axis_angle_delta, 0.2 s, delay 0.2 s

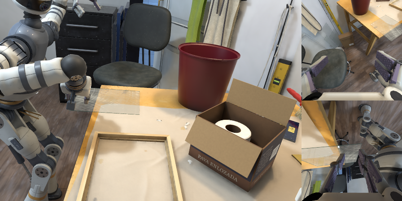R 306 -319 57, -10 66 -74, -99 -1 13, 39. L 260 257 270, 62 -28 -73, -54 -83 -14, 120. Camera 484 -1117 465, 8 89 -44, 99 -5 9

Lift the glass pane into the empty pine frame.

right position: -2.0 -1.5 -0.6; rotation: 0.52 0.65 -0.56 27.4; gripper: 3.9
left position: 0.0 0.0 0.0; rotation: 0.76 0.22 0.61 0.1
